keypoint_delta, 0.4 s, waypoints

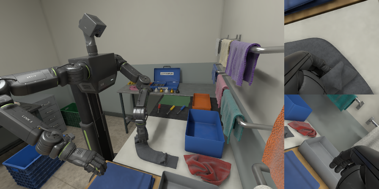R -222 445 365, 25 97 -3, 96 -26 -12, 60, tips 12 3 104, 17 76 105, 3 76 105, -11 77 102, -24 77 91. L -69 583 695, -11 78 61, -14 -62 77, 35, tips 13 -16 104, 17 -63 106, 3 -64 105, -11 -63 102, -23 -65 92. Base. Camera 1447, -4 38 93, 100 9 0

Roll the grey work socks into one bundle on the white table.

R500500500505499499496501500t500500500i500500500m500500500r500500500l500500500 L493470532509542457510516452t500500500i500500500m500499500r500500500l500500501 B500500500
